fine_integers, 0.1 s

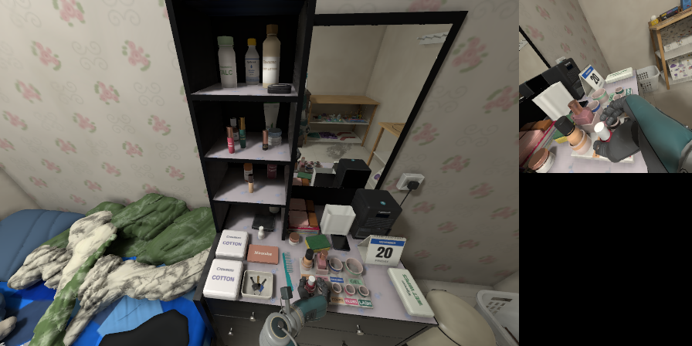R 367 -275 327, 79 -42 -45, -45 -89 4, 35, tips 15 22 125, 24 72 125, 7 72 125, -10 40 66, -22 39 59. Base. Head -15 34. Camera 136 -26 978, 80 -21 -56, -26 -97 0
36715,-27496,32703,23990,-5398,14671,3477,1498,2185,12493,2388,7152,12514,665,7172,12540,-956,4019,6561,-2153,3925,5899,0,0,0,-2619,5930

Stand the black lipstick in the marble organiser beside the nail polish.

36325,-27327,32883,23989,-5398,14672,3489,1490,2093,12442,2388,7256,12513,664,7276,12539,-958,4024,6529,-2143,3927,5951,4,0,3,-2622,5930
